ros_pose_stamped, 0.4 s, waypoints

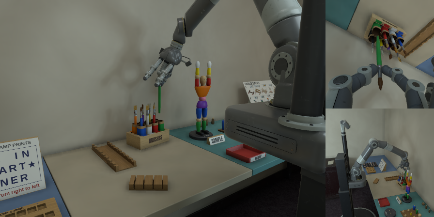R 702 78 306, 25 32 -91, -65 76 9, 6, tips 0 -16 176, 30 110 167, 0 13 178, -30 116 165. Base. Camera -312 593 403, 87 -45 -20, -46 -89 0
pose: {position: {x: 0.7023, y: 0.0782, z: 0.3062}, orientation: {x: -0.331, y: 0.921, z: 0.110, w: 0.176}}
gripper: {position: 0.0062}
thumb: {thumb_x: 0.0000, thumb_y: -0.0161, thumb_z: 0.1757}
index: {index_x: 0.0303, index_y: 0.1104, index_z: 0.1675}
middle: {middle_x: 0.0000, middle_y: 0.0134, middle_z: 0.1778}
ring: {ring_x: -0.0303, ring_y: 0.1160, ring_z: 0.1645}
base: {forward: 0.0000, left: 0.0000, turn_left: 0.000}

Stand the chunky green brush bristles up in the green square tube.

pose: {position: {x: 0.7022, y: 0.0766, z: 0.2671}, orientation: {x: -0.389, y: 0.899, z: 0.108, w: 0.171}}
gripper: {position: 0.0000}
thumb: {thumb_x: 0.0000, thumb_y: -0.0134, thumb_z: 0.1748}
index: {index_x: 0.0303, index_y: 0.1102, index_z: 0.1677}
middle: {middle_x: 0.0000, middle_y: 0.0104, middle_z: 0.1768}
ring: {ring_x: -0.0303, ring_y: 0.1170, ring_z: 0.1635}
